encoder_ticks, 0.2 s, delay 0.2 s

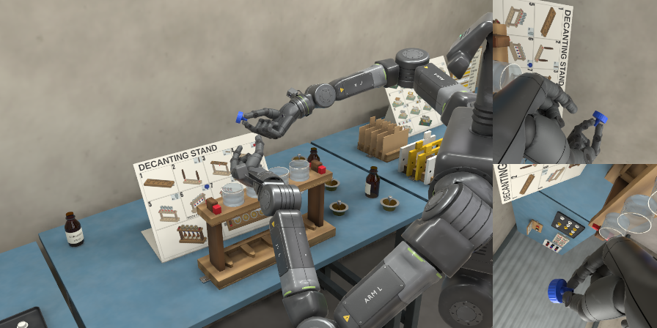R joints 108 51 -109 105 -62 8 -15, 575 -82 411, 59 72 36, 17 33 -93, 0, tips 15 40 124, 16 57 125, 7 45 63, -10 43 56, -22 42 51. L joints 37 33 -33 119 38 -35 151, 515 39 397, 30 -85 43, -82 0 57, 31, tips 15 -15 124, 15 -78 125, 6 -44 74, -10 -40 66, -21 -39 60. Torso joints 339. Base. Camera 1 1025 910, 42 -79 -45, -89 -45 -4
3275,2633,809,3238,1339,2143,1877,0,15,40,124,16,57,125,7,45,63,-10,43,56,-22,42,51,2470,2425,1673,3406,2478,1650,3765,31,15,-15,124,15,-78,125,6,-44,74,-10,-40,66,-21,-39,60,339,0,0,2048

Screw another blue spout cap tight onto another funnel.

3481,2505,506,3290,1367,1860,1799,0,16,50,121,18,47,122,7,44,64,-10,43,56,-21,42,51,2472,2423,1674,3407,2478,1645,3765,31,15,-15,124,15,-78,125,6,-44,73,-10,-40,66,-21,-39,60,338,0,0,2048
